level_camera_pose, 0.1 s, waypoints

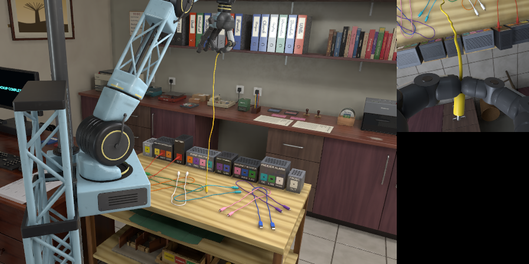R 100 117 1568, -6 100 6, -75 -9 65, 0, tips 0 -14 158, 30 95 176, 0 7 160, -30 105 172. Base. Camera 1565, 1 31 95, 100 -4 0
R525529642494600506425491565000t500500500i500500500m500500500r500500500 B500500500

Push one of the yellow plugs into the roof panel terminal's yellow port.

R528529648493600505416491554000t500505498m500492496
